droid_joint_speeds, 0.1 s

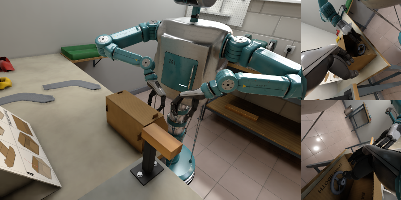R joints 78 32 -102 133 34 -55 20, 324 -2 102, 33 -1 -94, 3 100 0, 36, tips 15 21 125, 21 72 125, 4 72 125. L joints 75 73 -81 136 78 -41 -34, 378 171 173, 38 -4 -92, -1 100 -5, 30, tips 15 -24 124, 21 -69 125, 4 -69 125. Torso joints 336. Base. Camera 942 394 588, -71 -48 -52, -61 79 9

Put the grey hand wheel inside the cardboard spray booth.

[0.21, -0.09, 0.05, 0.09, 0.50, 0.14, -0.23, 0.64, 0.000, 0.000, 0.000, 0.000, 0.000, 0.000, 0.000, 0.000, 0.000, 0.00, 0.00, 0.00, 0.00, 0.00, 0.00, 0.01, 0.69, 0.000, 0.000, 0.000, 0.000, 0.000, 0.000, 0.000, 0.000, 0.000, 0.000, 0.000, 0.000, 0.00]
